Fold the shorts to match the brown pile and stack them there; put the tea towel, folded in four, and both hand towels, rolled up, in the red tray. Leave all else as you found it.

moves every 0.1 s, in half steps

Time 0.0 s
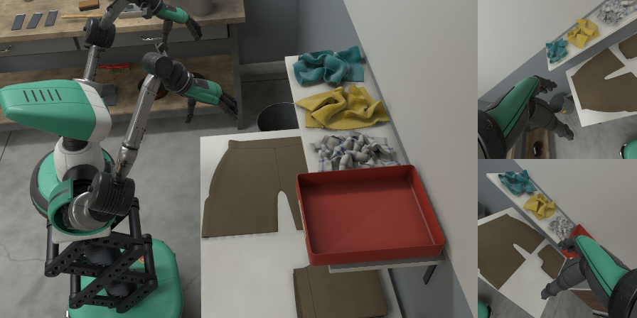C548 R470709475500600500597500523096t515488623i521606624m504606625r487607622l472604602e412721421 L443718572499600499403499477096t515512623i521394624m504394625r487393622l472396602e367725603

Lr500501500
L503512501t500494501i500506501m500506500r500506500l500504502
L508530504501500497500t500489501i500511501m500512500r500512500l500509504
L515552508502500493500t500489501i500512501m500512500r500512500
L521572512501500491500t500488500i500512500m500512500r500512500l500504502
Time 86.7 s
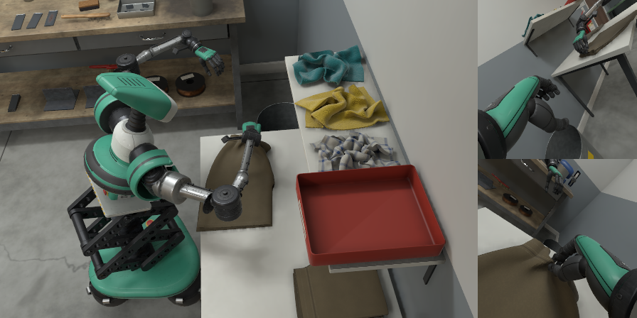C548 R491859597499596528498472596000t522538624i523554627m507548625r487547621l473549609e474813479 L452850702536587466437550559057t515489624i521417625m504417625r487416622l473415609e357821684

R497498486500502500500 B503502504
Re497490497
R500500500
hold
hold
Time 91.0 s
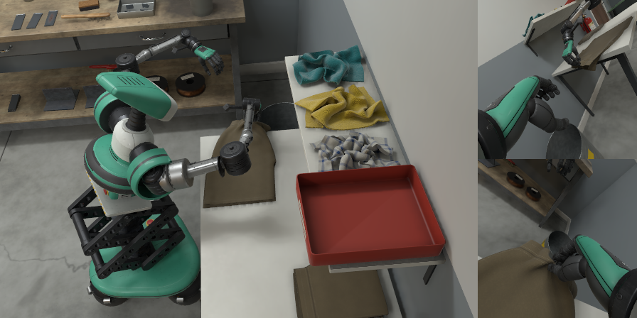C548 R492861627500600500499500600000t522537624i523554627m507548625r487547622l473549609e482803520 L451849703536587466437550559057t515489624i521417625m504417625r487416622l473415609e357821685

Rt495508496i498500499m497510501r499512502l496513503
R500500500497500499500t493481501i499522501m499531501r497535502l497529502
R500498500t492468500i495533499m500535500r499536500l500534499
R498496501498500501500t495463500m500528499r501525499l502525498
R498496501498500501500t498480499i498518498m500515499r503509498
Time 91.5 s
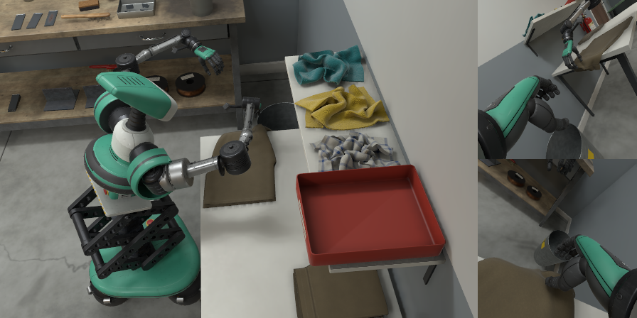C548 R492861627500600499499501600063t515507625i522584626m504585626r486584623l471586610e482803520 L451849703536587466437550559057t515489624i521417625m504417625r487416622l473415609e357821685

Rt500494499i499507499r502505499l502507498
R500496500497500499500m500502500
R500496500496500499500r500503499
R500494500492500501500t500501500i500499500
R499492498490500501500
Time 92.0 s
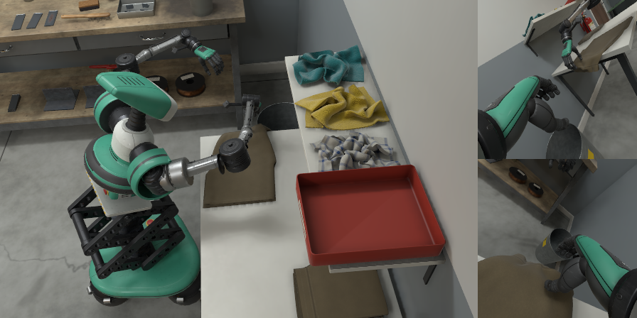C548 R492860627500600494499506600068t515505624i521588626m504588626r488588621l473589609e481802522 L451849703536587466437550559057t515489624i521417625m504417625r487416622l473415609e357821685

R499488498487500500500
R499484498485498499500
R499480498485498499500
R499478496485498501500e490478527
R499476492484500501500e489478523
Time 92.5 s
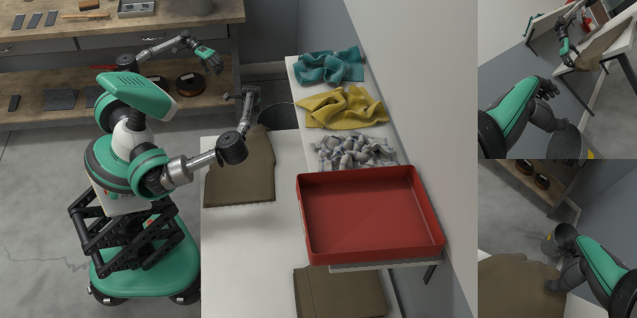C548 R492855625500598480498520598068t515505624i521588626m504588626r488588621l473589609e479799528 L451850703536587466437550559057t515489624i521417625m504417625r487416622l473415609e357821685

R501472491483500499500
R499472492485500499500
R499478492489500499500
R498482494492498501500
hold
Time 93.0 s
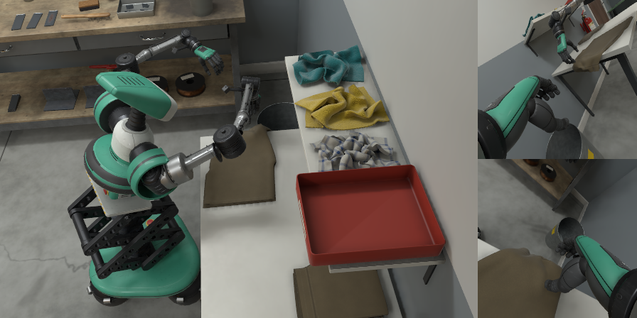C548 R492850623501595470497530595068t515505624i521588626m504588626r488588621l473589609e477795532 L451849703536587466437550559057t515489624i521417625m504417625r487416622l473415609e357821685

hold
hold
hold
hold
R499500485504500499500
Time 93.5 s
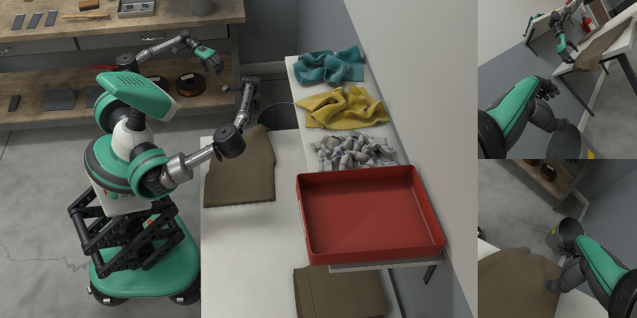C548 R492850623501595470497530595068t515505624i521588626m504588626r488588621l473589609e477795533 L451849703536587466437550559057t515489624i521417625m504417625r487416622l473415609e357821685

R498500469508500499500
R497502453513500500500
R495504442517498501500
R497508442520498502500e507510409
R495512449520498502500e503514416
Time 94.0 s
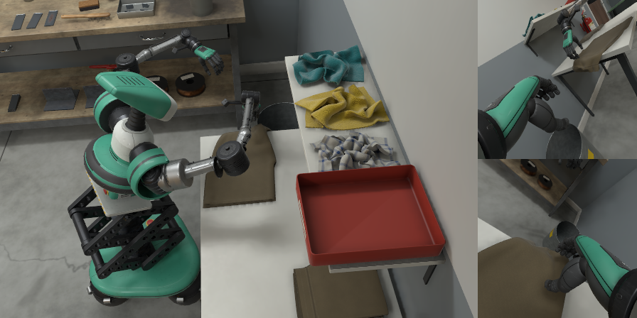C548 R492851610501599484496516599068t515505624i521588626m504588626r488588621l473589609e480796513 L451849703536587466437550559057t515489624i521417625m504417625r487416622l473415609e357821685

R495514455517498501500e500516426
R497520459515498501500
R497522465513498502500
R495528468511498502500
R498530475509498501500
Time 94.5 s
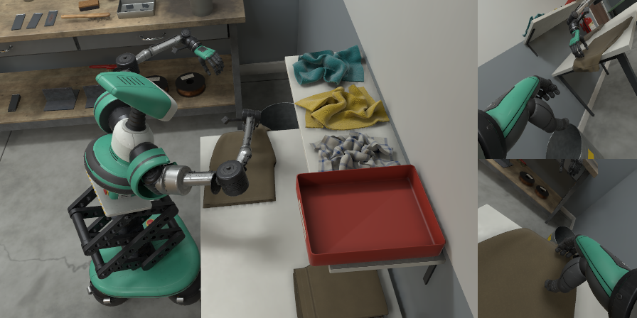C548 R491857601500600497494503600068t515505624i521588626m504588626r488588621l473589609e479802497 L451849703536587466437550559057t515489624i521417625m504417625r487416622l473415609e357821685

R499528484508498499500
R498522494
R499516498
R500510500
R500508500
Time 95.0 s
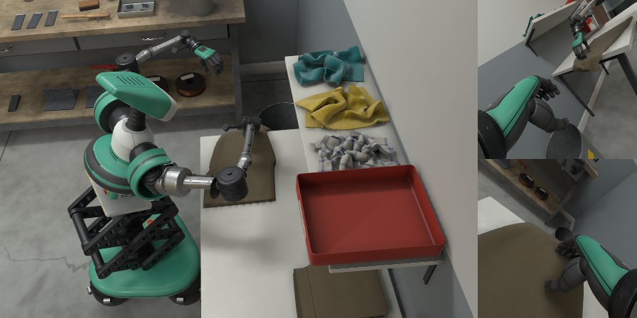C548 R491862600501600500494500600067t515505624i521588626m504588625r488588621l473589609e479806493 L451849703536587466437550559057t515489624i521417625m504417625r487416622l473415609e357821685

hold
hold
Ri500501500
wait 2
R499502498
R499504498
R499504498
R501504496
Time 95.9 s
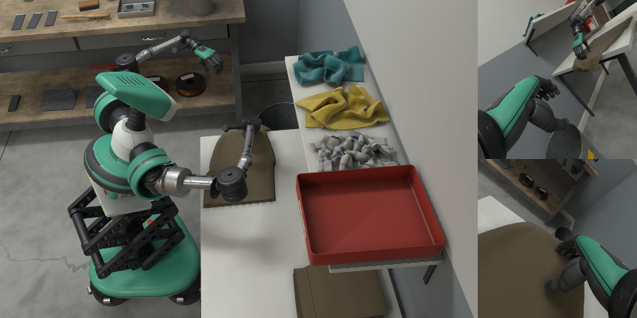C548 R491863599501600500494500600068t515506624i521588626m504588625r488588621l473589609e479806493 L451849703536587466437550559057t515489624i521417625m504417625r487416622l473415609e357821685

R499504492
R501504489
R501504485
R501504478
R500504475i499498499e492496482
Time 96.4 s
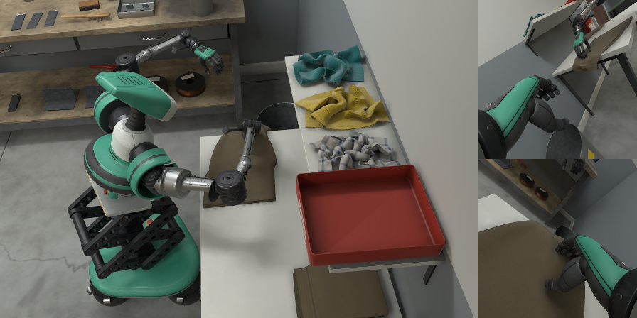C548 R491863596501600501494499600068t515506624i521589625m504590625r488589621l473589609e478807490 L451850703536587466437550559057t515489624i521417625m504417625r487416622l473415609e357821685

R501504472t500499500
R502504468m500498500
R501504466t500498500i500499500m500498499
R500504470m500497499
R502504476i501499501m500497500
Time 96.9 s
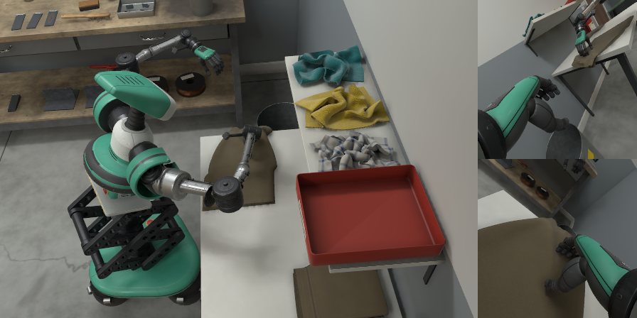C548 R491863589501600501494499600067t515506624i520588625m504589625r488589621l473589609e475807483 L451850703536587466437550559057t515489624i521417625m504417625r487416622l473415609e357820685

R501504485
Rt500497501m500497501
hold
hold
R499504496m500499500r500498500l500499500
